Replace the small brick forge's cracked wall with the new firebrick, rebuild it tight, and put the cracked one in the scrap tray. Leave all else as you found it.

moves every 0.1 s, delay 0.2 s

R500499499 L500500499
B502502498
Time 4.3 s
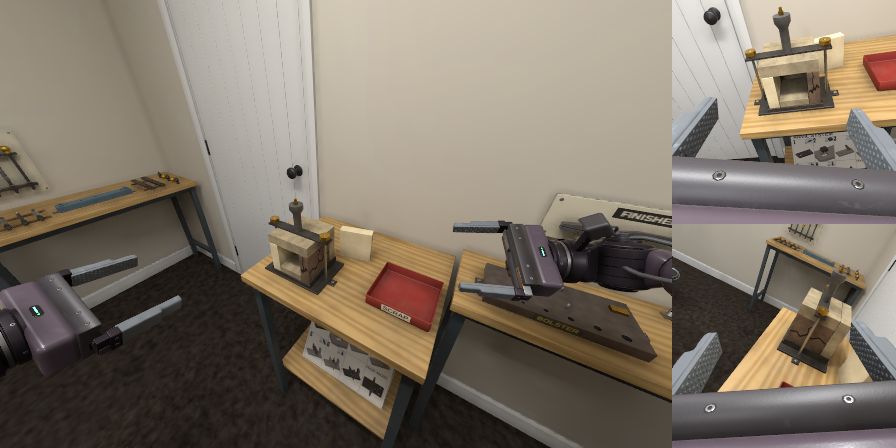C530 R557562331406516530521458588110e627584239 L430563317545524586583525450110e391609220

B506508493
B512516487
B518523480
B525530474
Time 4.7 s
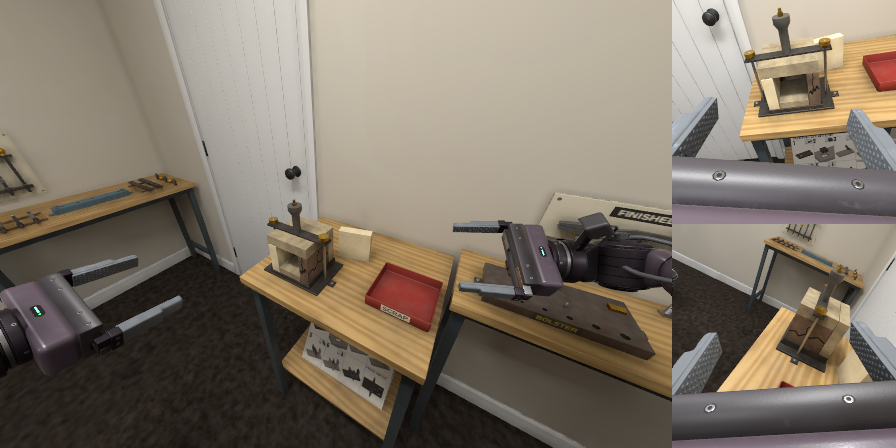C530 R557562331406515530521458588110e627584240 L429563317545524586582526450110e391609219

B530536469
B534542465
B537545461
L499499498 B540548457
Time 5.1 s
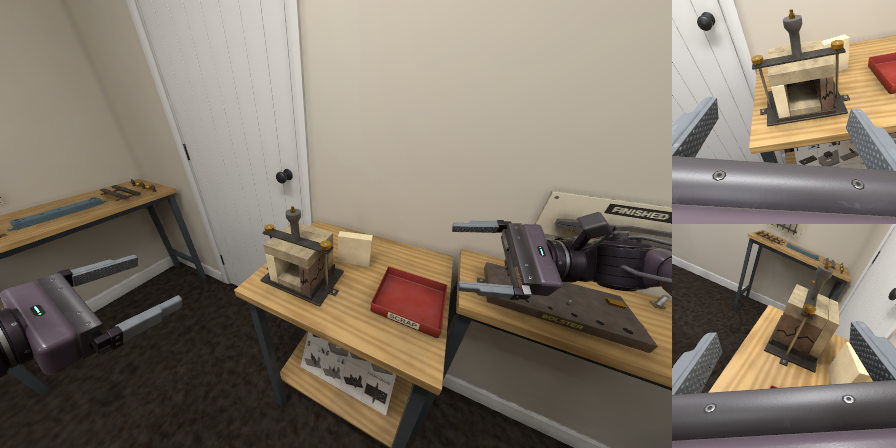C530 R557562331406516530521458588110e629584240 L429563317545524586583525450110e393609217

B543550455
B544552455
B543552455
B542550456
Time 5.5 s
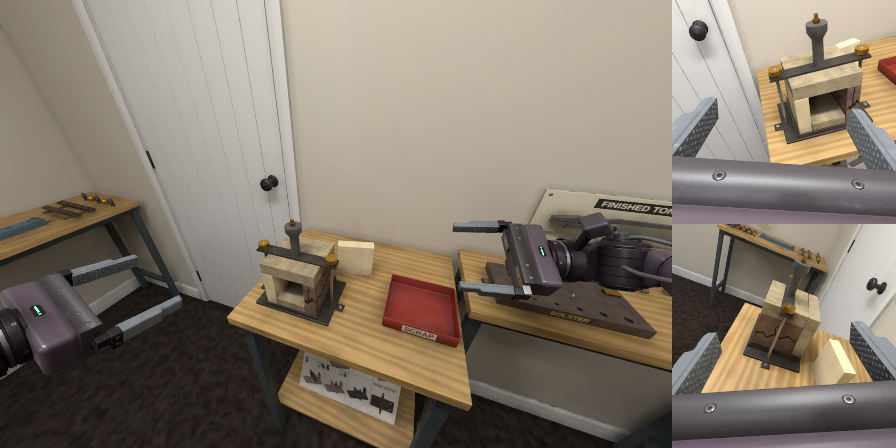C530 R557562331406516530521458588110e630584240 L430563317545524586583525450110e394609216

B540547458
B537545461
B533541464
B529535469
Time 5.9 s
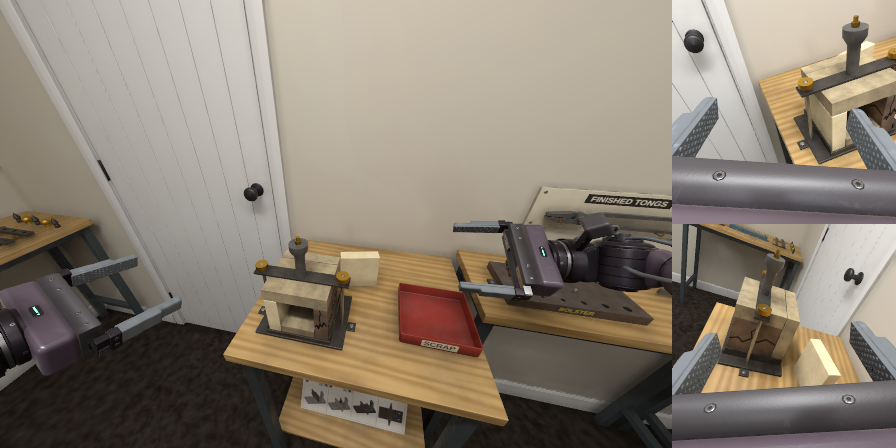C530 R557562331406516530521458588110e630584239 L430563317545524586583525449110e394609216

B524529474
B518523480
B512515487
B506507494
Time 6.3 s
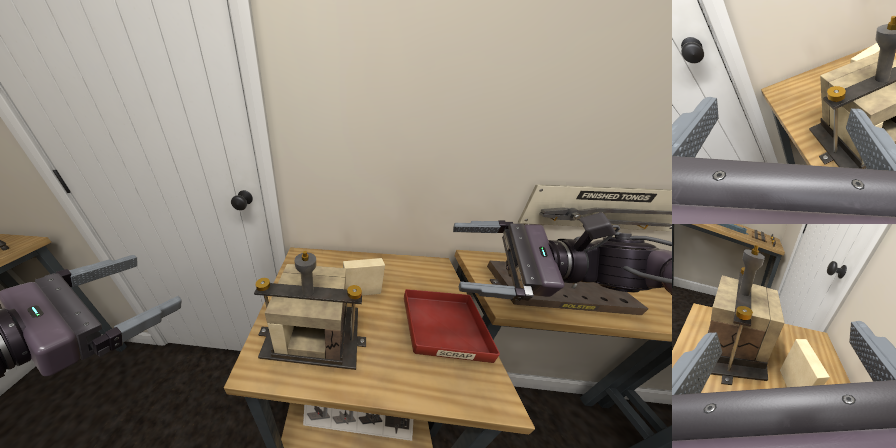C531 R557562331406516530521458588110e629584239 L430563316545524586583525449110e393609217

hold
hold
hold
hold
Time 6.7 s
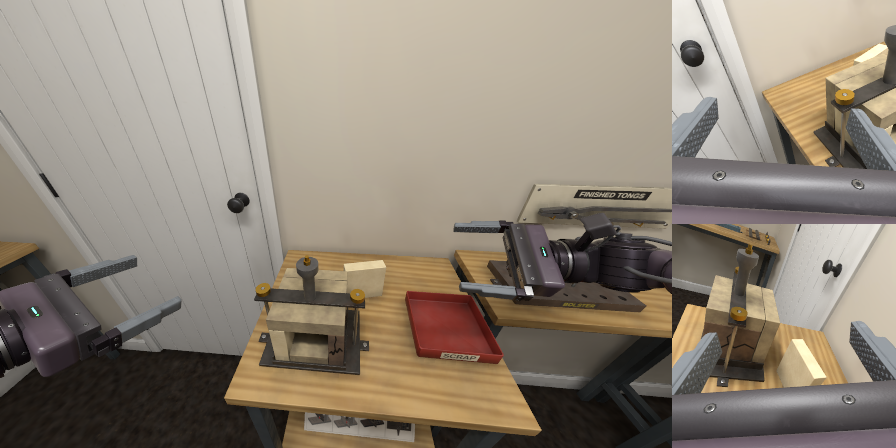C531 R557562331406516530521458588110e627584239 L430563316545524586582525449110e391609220

hold
hold
hold
hold
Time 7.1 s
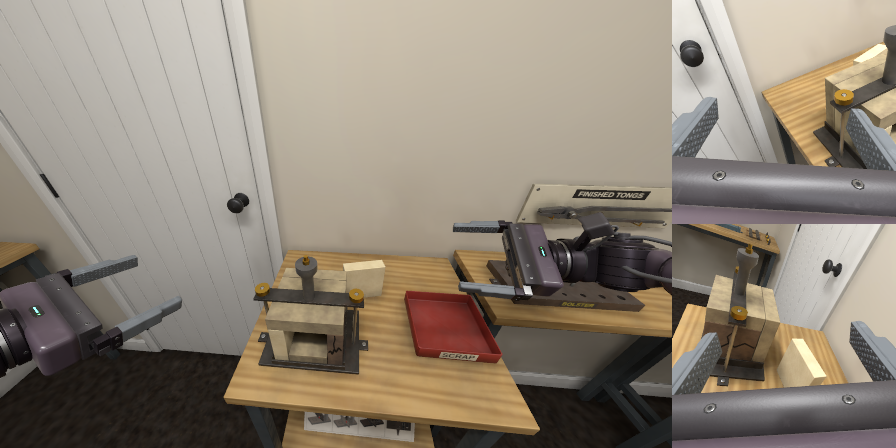C531 R557562331406516530521458588110e627584239 L430563317545524586583525449110e391609220

hold
R500497499 L500497499
R500493499e500492501 L500493499e500493500
R500488499e500487500 L499489499e501489499
R499485498e500484500 L499485498e501485499
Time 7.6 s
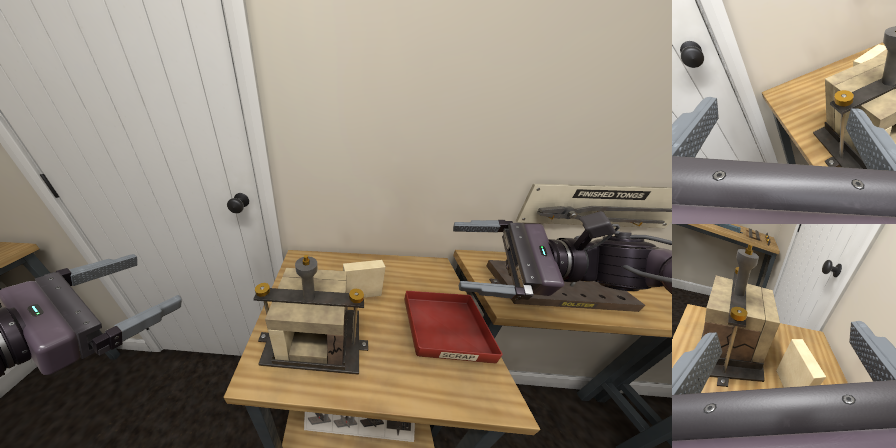C531 R557562331406516530521458588110e627584239 L430563317545524586582525449110e391609220

R499482498e500481500 L500481498e500482500
R500477499e501478501 L500478499e499478501
R500474499e501476502 L500475499e496475502
R500474499e501477502 L499474499e495475503
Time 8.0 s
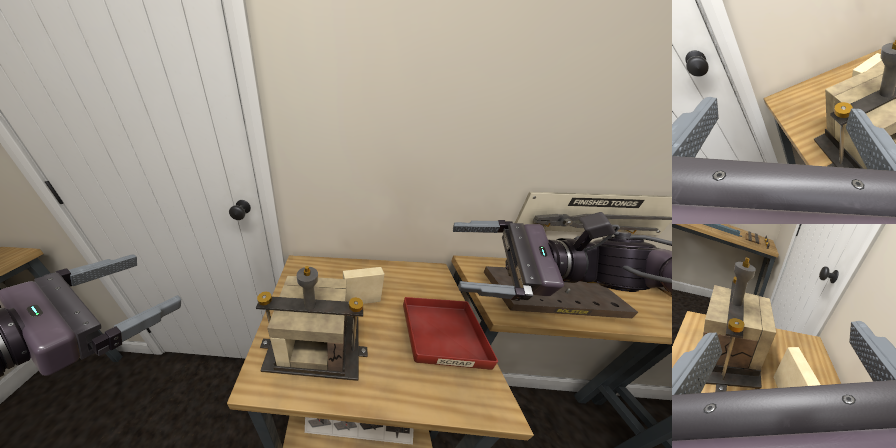C530 R557562331406516530521458588110e627585239 L430563317545524586583525450110e391610220

R499477499e500479501 L499477499e498478502
R499479499e500479501 L500479499e500480500
R500480499e500479500 L500480499e500480499
R500481498e500480500 L500481499e501481499
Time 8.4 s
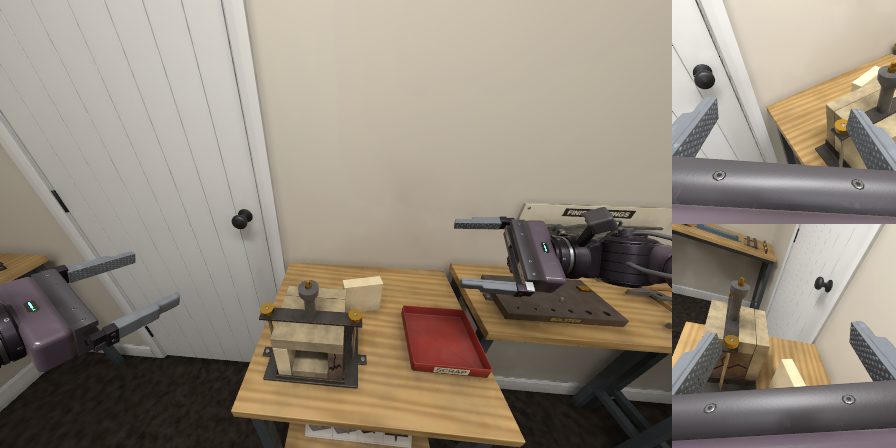C530 R557560331406516530521458588110e627584240 L430561317545524586583525449110e389608221

R500480498e500479500 L499480498e500480500
R500478499e501478501 L499478498e499479501
R500479499e500479501 L500479499e499479501
R499480499e500480500 L500480499e500480500
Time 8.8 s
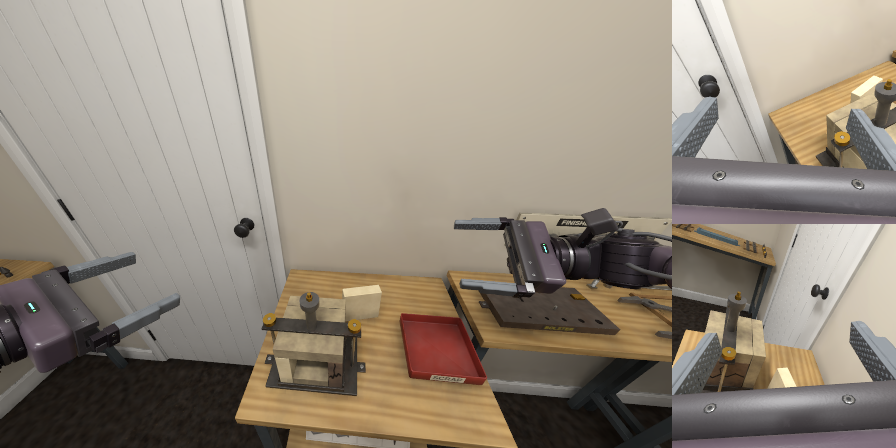C530 R557560331406516530521458588110e627584240 L430561317545524586582525449110e390609220

R499481499e500480500 L500481499e501481499
R500479498e500479500 L500479498e500479500
R500479498e500479500 L500479498e500479500
R500479498e500478501 L499479499e499479500
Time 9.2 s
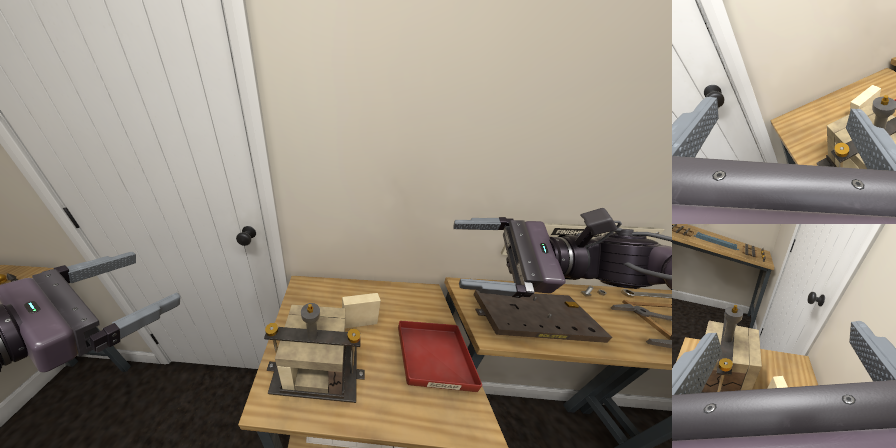C530 R557561331406516530521458588110e627584240 L430562317545524586583525449110e390609220

R500480499e500479501 L499480499e500480500
R500478499e501478501 L499479499e500479500
R499478499e501478501 L500478498e499479500
R499480498e500479500 L500480498e500480500
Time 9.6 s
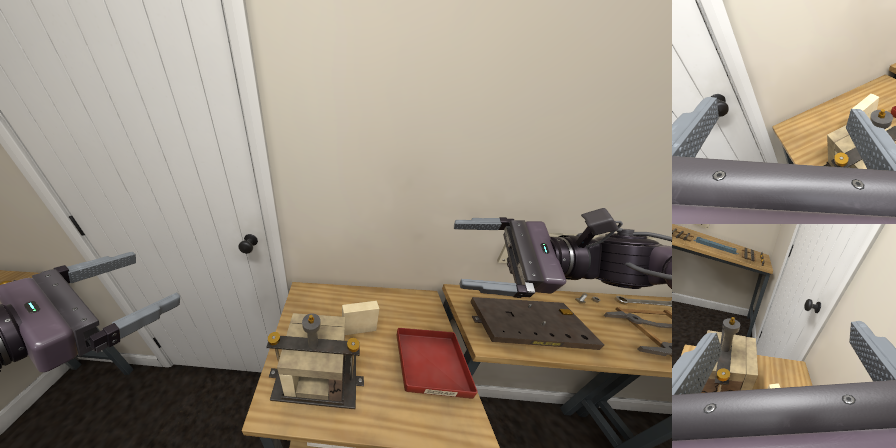C530 R557561331406516530521458588110e627585240 L430562317545524586582525449110e390609220

R500480498e500479500 L500480499e500480500
R500478499e500478501 L500479499e499479501
R500479499e500479501 L499479498e499479501
R499481499e500480500 L499481498e501481500
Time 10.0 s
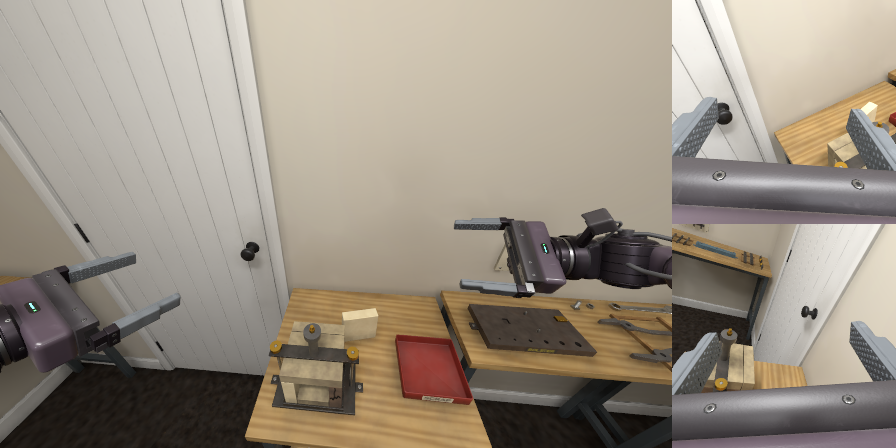C530 R557560331406516530521458588110e627585240 L430561317545524586583525449110e390609220

R499480498e500479500 L500480499e500480500
R500479498e500479500 L500479499e500479500
R500478498e500478501 L500478498e500479500
R500480499e500478500 L499480498e501480499
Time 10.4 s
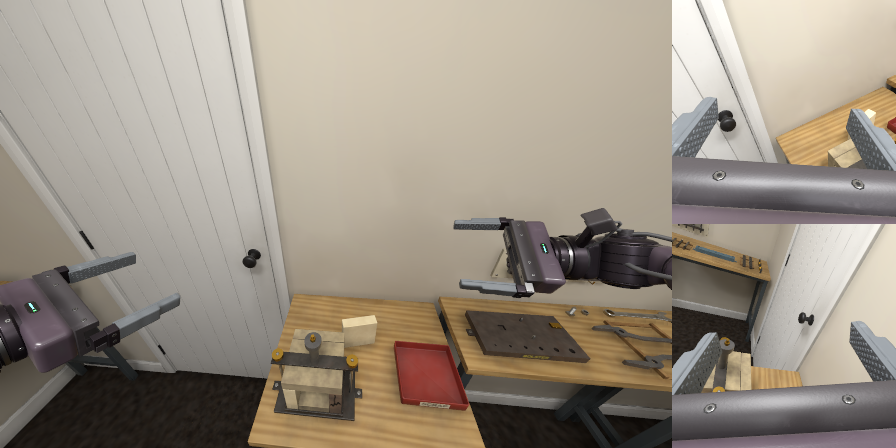C530 R557561331406516530521458588110e627584240 L430562317545524586583525449110e390609220

R500483499e500479499 L499484499e503482498
R500487498e500483499 L500488499e504487498
R499491498e500490500 L500491498e502491499
hold
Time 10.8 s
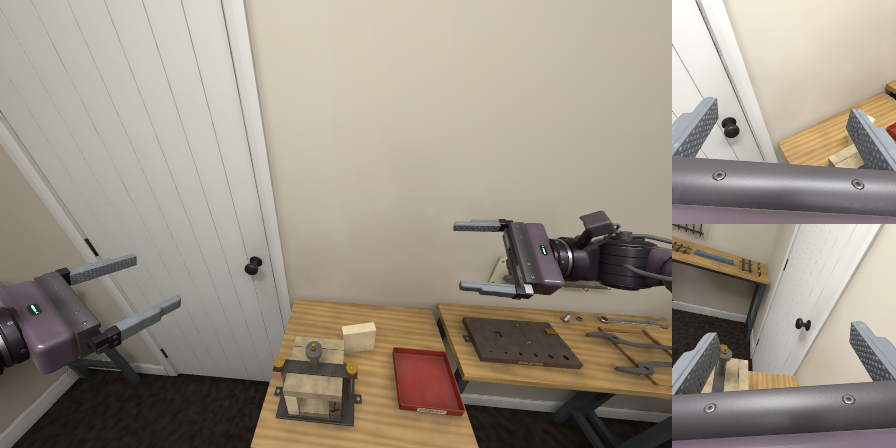C530 R557562331406516530521458588110e627585239 L430563317545524586582525450110e390609220

hold
hold
R500498499
hold
R500499498499500500460 L500499499500500499460
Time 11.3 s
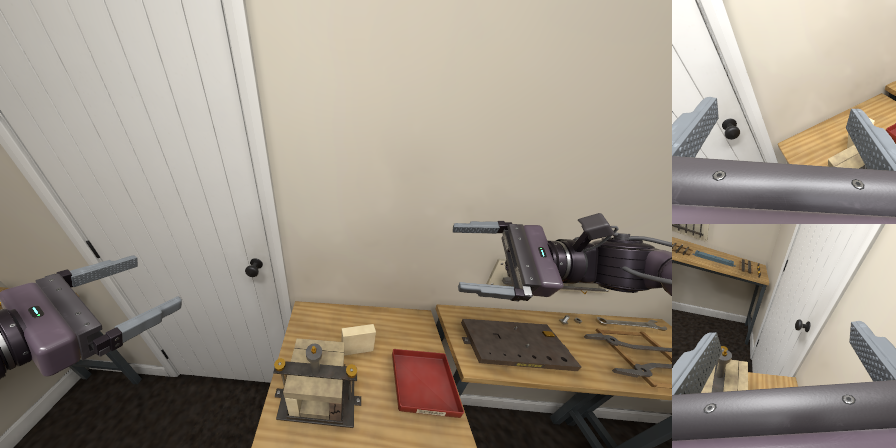C530 R557562331406516530521458588110e627584239 L430563317545524586583525449110e391609219

R499501499491498505460 L498497506499503494460e495494496
R499504501481495510460 L495494517498506486460e491489497
R498508503471492514500 L494492532496511478500e487487510
R497510504463490516500 L495491545494515473500e488488530
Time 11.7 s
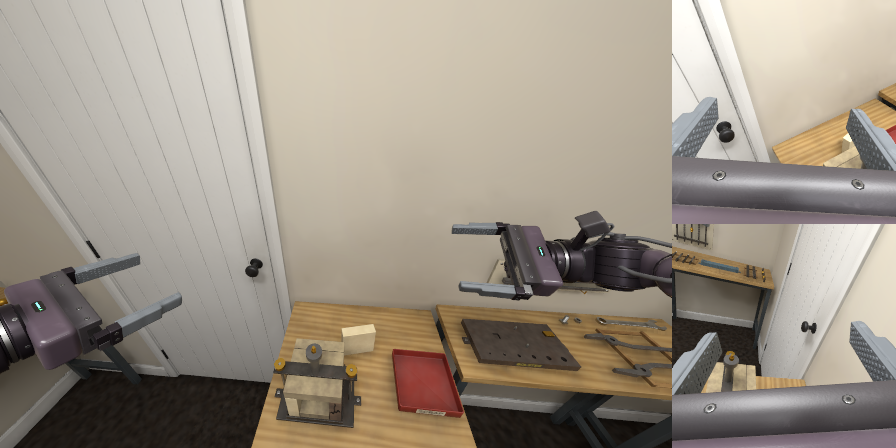C530 R557563331404513526521468592110e627584240 L429563319550522584582519447110e390608219

R497511505458488517460 L499495553493516476500e488484543
R498511504455486516460 L506500555493516482500e488479548
R498511502455486513471 L513506551495514491500e490475550
R498511500457485509500 L518509546496512499460e495473551
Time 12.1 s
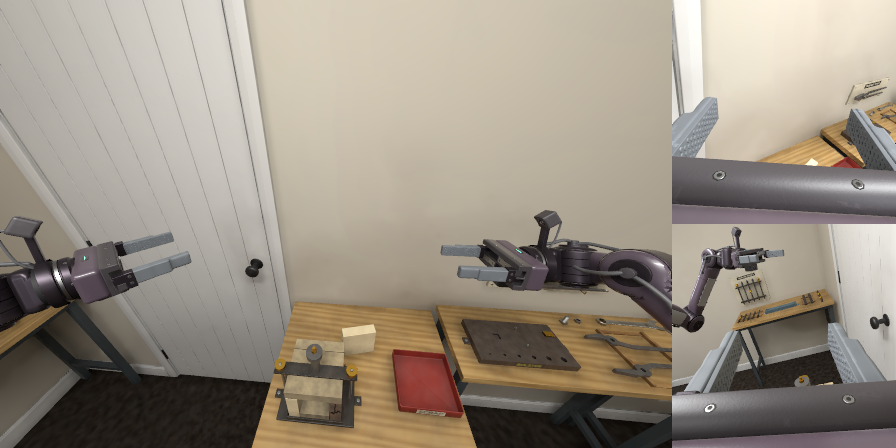C531 R556568333400499506505528596066e628579246 L429561339572508569569485429110e385602229

R498511499458485507500 L521511540497511504460
R497511499460485504500 L523514536499511508467
R495512499462484502500 L525517534500511512500
R494512499460483499500 L529524532501512516500
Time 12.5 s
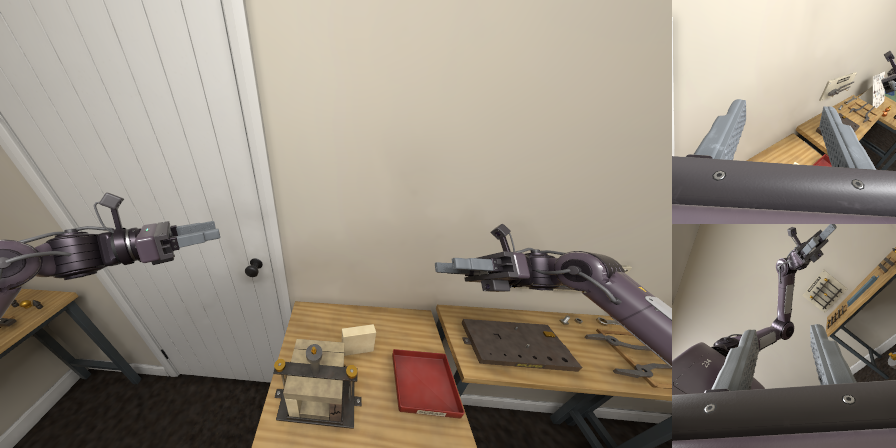C531 R555573334402483490480579558044e626579255 L436565359584511553554480419056e382590250

R493514498456481495500 L533532529502514521500
R492516496455481490500e495484521 L532542517504515526500
R491516495456480486500e496482518 L529549504507516530500e521466532
R489516491460482482500 L522551491507517530500e513469519
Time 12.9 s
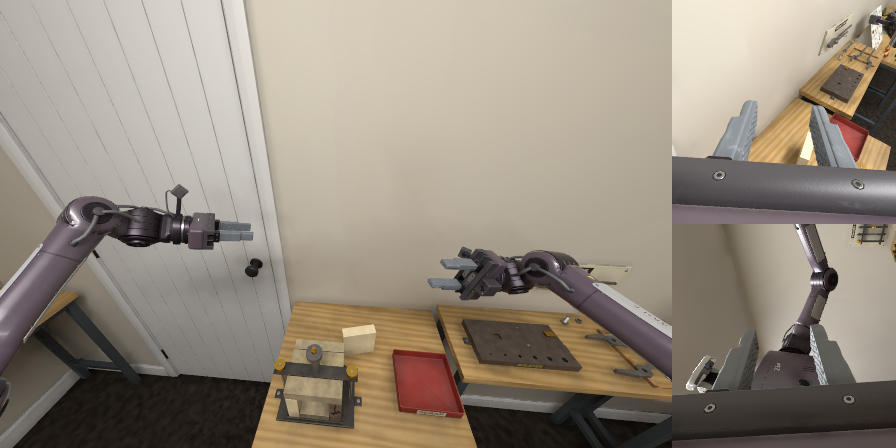C531 R553578335406475477476597493044e624576265 L449578373587533537540495409044e390576272

R488515490465485478500 L515548483507516528500e507475511
R487515490468487475500 L511547478506515526500e504480508
R486515489471489472500e495470514 L509546475505515524500e504480505
R485515489474491469500e493467514 L507546473504516523500e505484505
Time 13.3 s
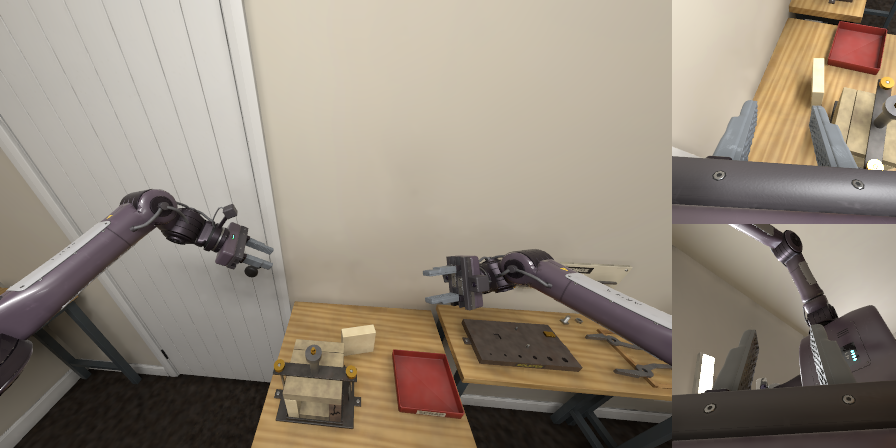C531 R548586332407484465510577438044e622568271 L458600370572565522514517402044e394564281

R485516488475494465500 L507546469504517523500e507490506
R485518487476496460500 L506547465503517525500e509490509
R485521486477500455500 L504548462502518525500e513492510
R484523487479504453500 L503548460501519524500e516490513
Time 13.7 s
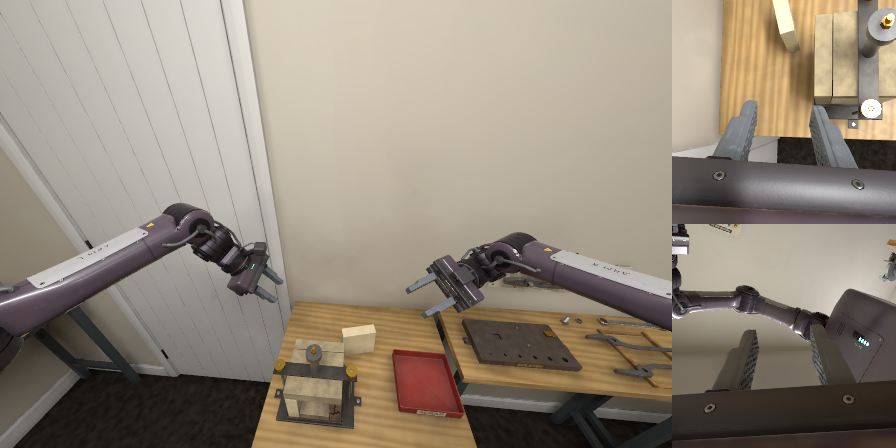C531 R542593328411513455546532417044e619553277 L462621358549586512482523404044e395558282

R483527488480509453500 L502545460500518523500e520491515
R482529490482513453500 L501538464499516520500e524488516
R482533493484519453500e480495520 L500532469498514517500
R480535496488525454500 L499526474498511514500
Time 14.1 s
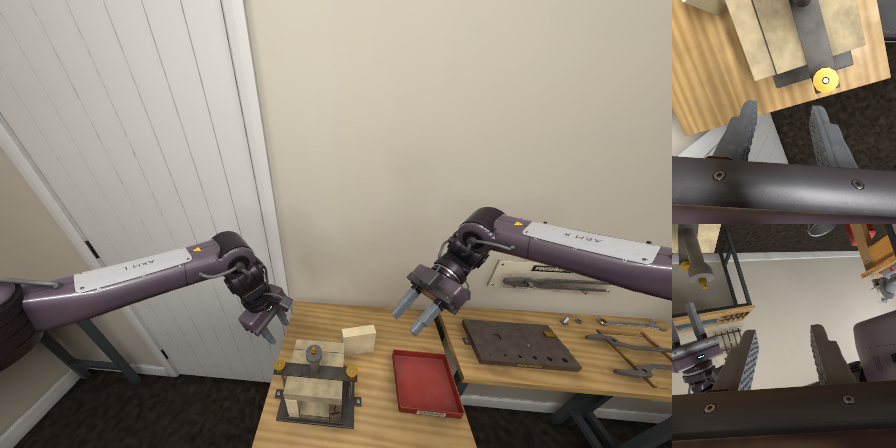C531 R536604323431554451539470413044e613542284 L464641342517598504450512414044e401553286

R479537499492529457500 L499517482499507509500e518499510
R479540501496533460500 L499507491499503504500
R478542503501537463500
R478544505505540467500e465509524
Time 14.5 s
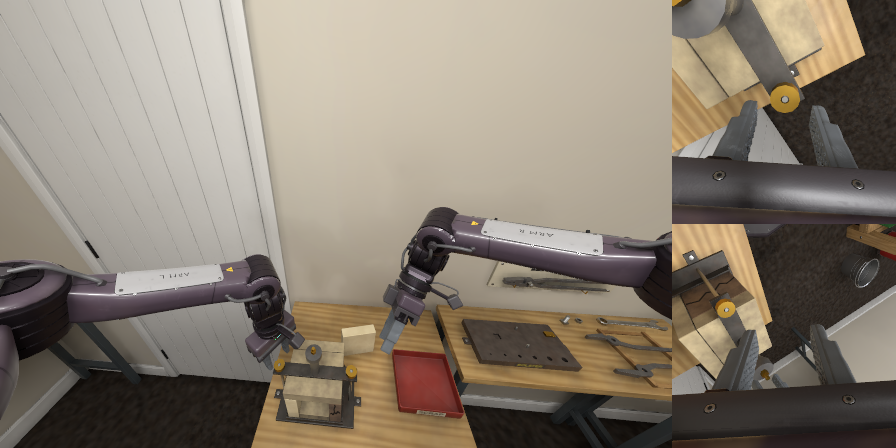C531 R527620322461583460475449417044e604542292 L463651332500600500437500422044e409551291

R478545508509542472500e463510523
R478544509513542476500
R481538508513537483500
R486529506512528490500
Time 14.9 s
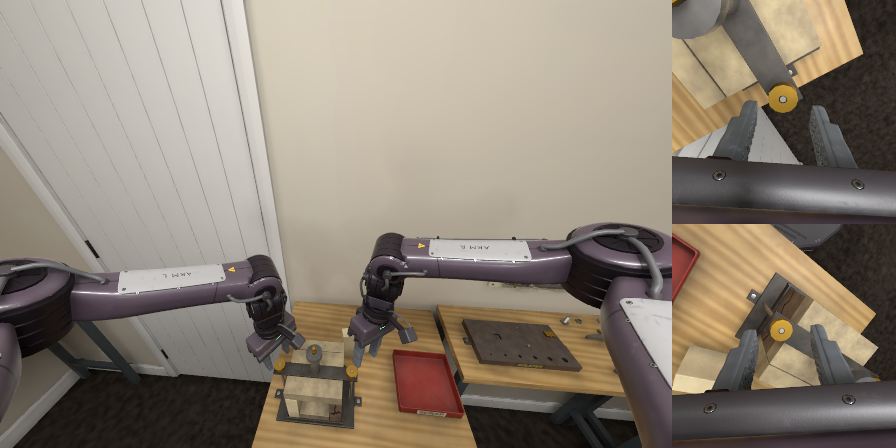C531 R518640325488598483416481450044e590546302 L464651332500600500437500422044e410551291

R493517504508517495500
R498506501504507498500
hold
R501499499500500500500
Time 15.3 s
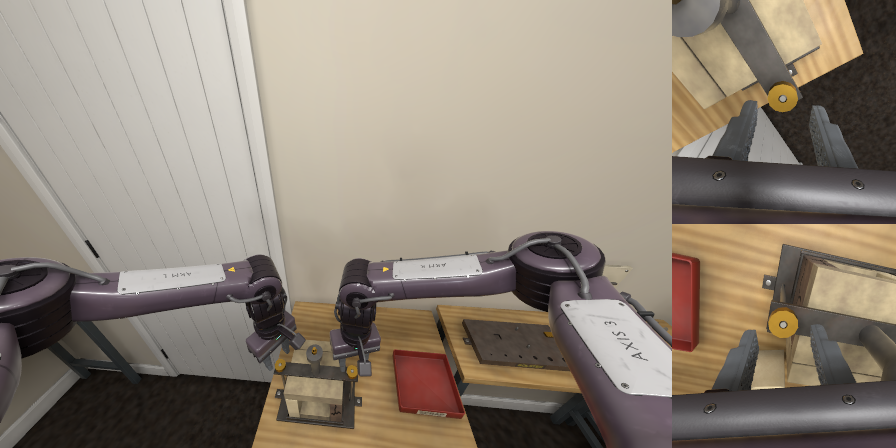C531 R513651328499600499402499480044e578552308 L464651332500600500437500422044e411551291

R501499499
hold
hold
hold
R501499498 L501499497
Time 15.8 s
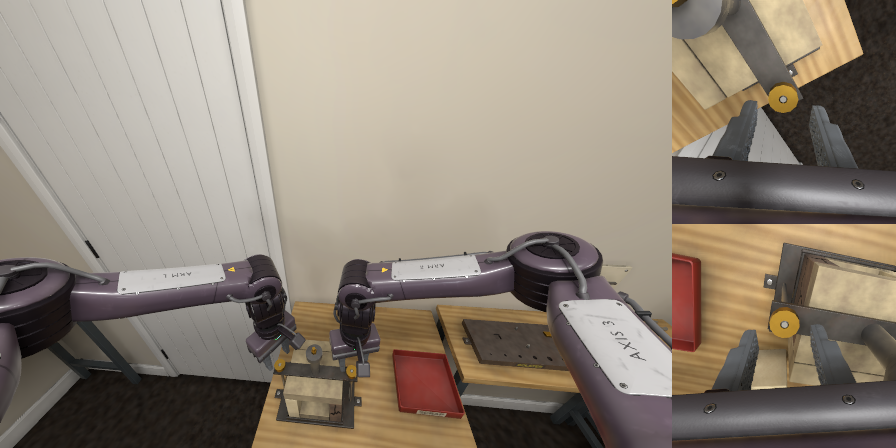C531 R513651328500600500402500482044e577552308 L464651332500600500437500422044e410551291

hold
hold
R500501498 L500501499
R500509499 L500509500
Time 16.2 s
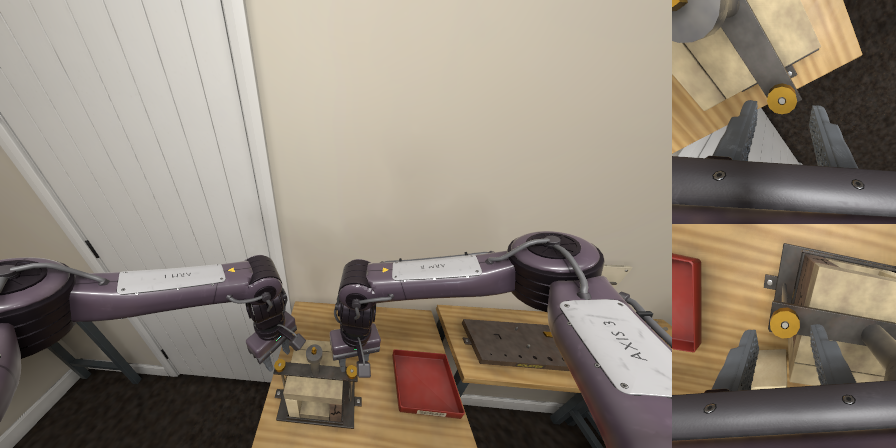C531 R513651328500600500402500482044e578552308 L464651332500600500437500422044e410551291

R500518499 L500518500
R500521499 L500521500
R500519500 L500519500501500500500
R500511499e494504503 L500511499
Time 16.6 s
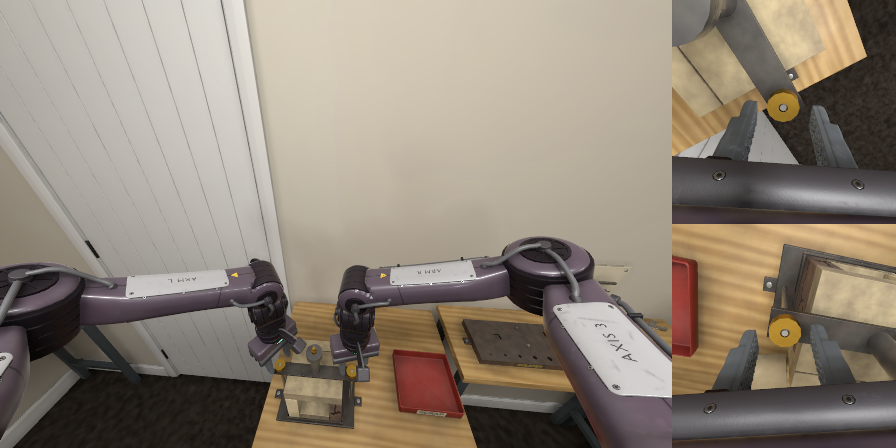C531 R513657328500600500402500481044e577555309 L464656332500600500437499422044e411553292

R500504498500500500471 L500504498500500500471
hold
hold
hold
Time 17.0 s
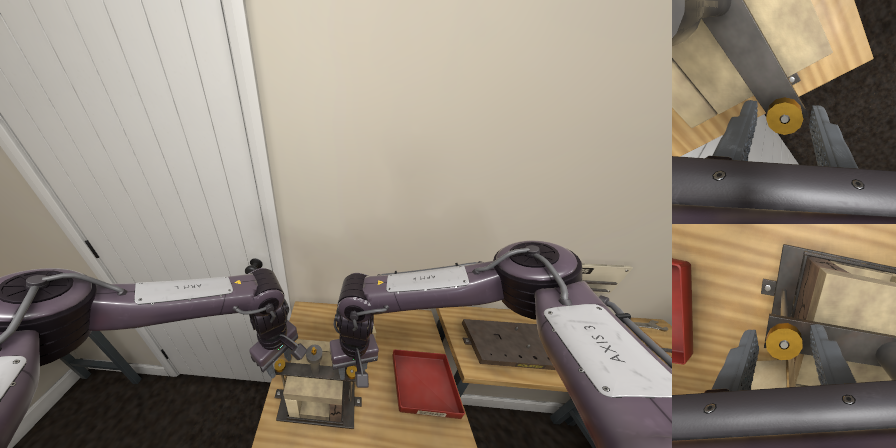C531 R513661328500600500402500482044e575557309 L464661332500600500437500422044e412556292

hold
hold
hold
hold
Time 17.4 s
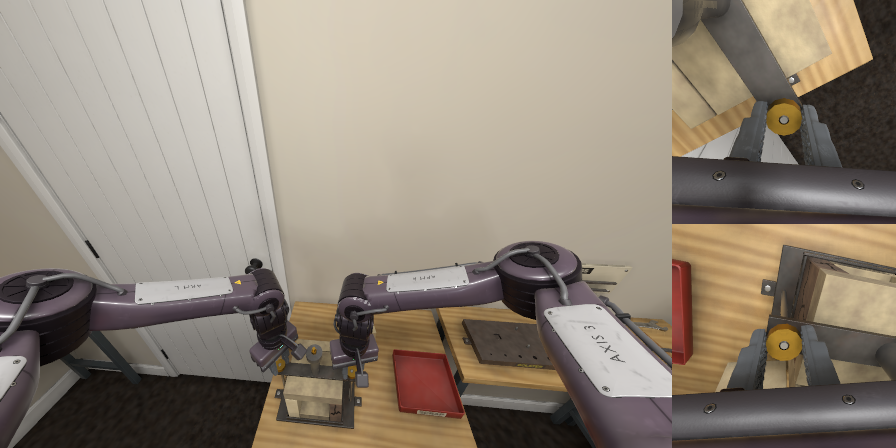C531 R513661328500600500402500482028e575557309 L464661333500600500437500422028e412556293

R500500499500496500500 L500500499501496500500
R500500499500475500500 L500500499500475500500
R500499499500453500500 L500500499500453499500
R500499499500442500500e491484502 L500500499500443499500
R500499499500441500500 L500500499500441500500
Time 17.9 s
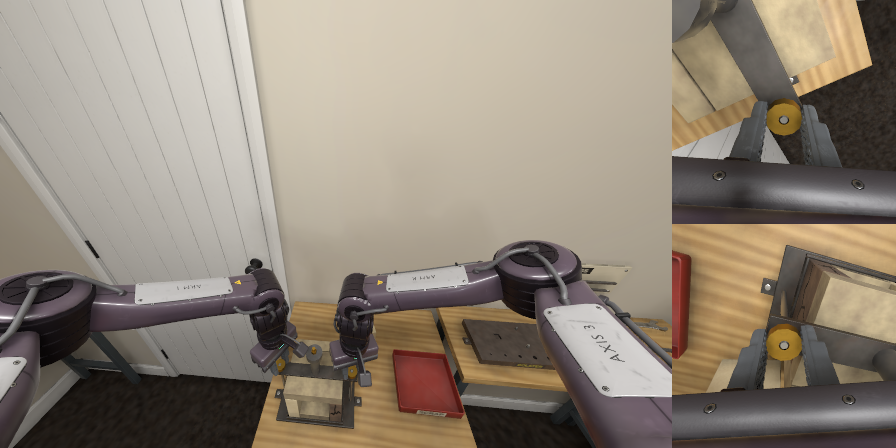C531 R513661328500600500406500466028e575556309 L464661333500600500450500414028e412557293

R499499499500441500500e488484501 L500500499500441500500
R499499499500440500500 L500500499500441500500
R499499498500440500500e487484500 L500499499500441500500
R499499498500441501500e491489500 L500499499500441500500e501502500
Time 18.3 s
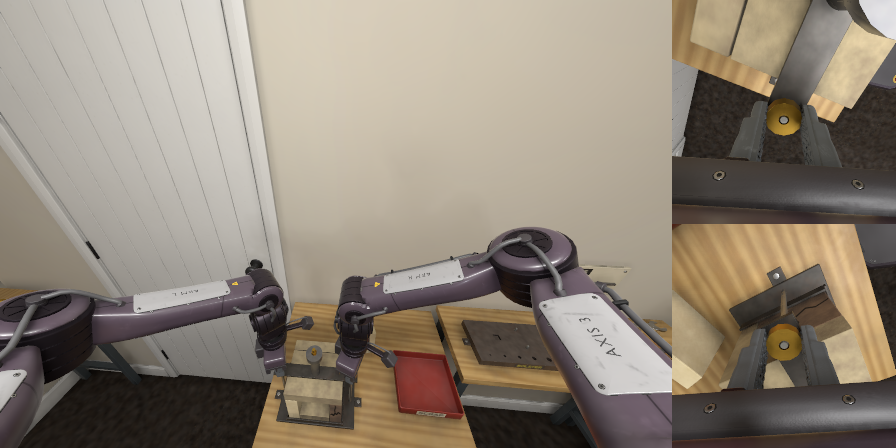C531 R513661328500600500466500406028e571550310 L464661333500600500534500406028e409564291

R499499498500441501500 L500499499500441500500
R499499497500440500500e496499500 L500499499500441500500e503501501
R499499497500440500500e499503501 L500499499500441500500e502500501
R500499497500440500500e499501500 L500499499500441500500e504499502
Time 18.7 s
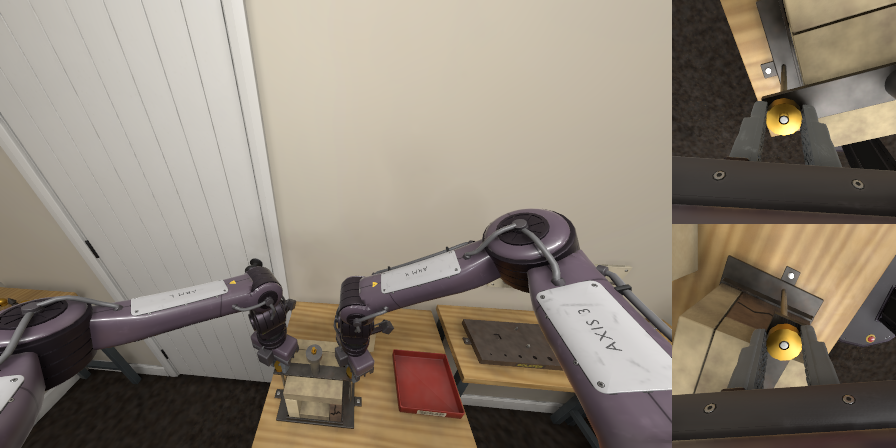C531 R513661328500600500552500415028e567544309 L464661333500600500595500467028e409566290

R500499497500440500500e499502500 L500499499500441500500e503501501
R500499497500441500500e500503500 L500499499500441500500e504499502
R500499497499441500500e500500500 L500499499500441500500
R501499497499440500500e499501500 L500499499500441500500e504500502
